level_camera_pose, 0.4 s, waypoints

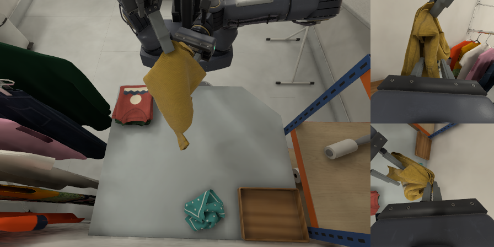R -41 279 302, 37 70 -61, 21 -70 -68, 4. L -24 394 343, -45 5 -89, -89 1 45, 42. Base. Camera 817, -2 91 42, 100 2 0
R490570325537570439521430432004 L494598336455505411411501545042 B500500500

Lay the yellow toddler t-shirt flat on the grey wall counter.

R490570325536570438520429432000 L494598336455504411411500545028
